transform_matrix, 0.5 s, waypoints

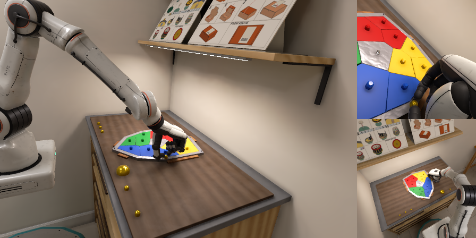R 603 -181 32, 4 1 -100, 96 28 4, 6, tips 24 45 155, 26 83 157, 9 62 98, -14 58 88, -30 57 79. Base. Camera 254 -886 482, 46 83 -33, 89 -45 9
matrix: -0.284 0.958 0.040 0.603 0.959 0.284 0.013 -0.181 0.001 0.042 -0.999 0.032; gripper: 0.006; thumb: 0.024 0.045 0.155; index: 0.026 0.083 0.157; middle: 0.009 0.062 0.098; ring: -0.014 0.058 0.088; little: -0.030 0.057 0.079
base: 0.000 0.000 0.000

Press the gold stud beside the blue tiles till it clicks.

matrix: -0.282 0.959 0.043 0.604 0.959 0.281 0.013 -0.184 0.001 0.045 -0.999 0.041; gripper: 0.007; thumb: 0.024 0.046 0.155; index: 0.025 0.087 0.156; middle: 0.009 0.062 0.105; ring: -0.014 0.058 0.093; little: -0.030 0.056 0.084
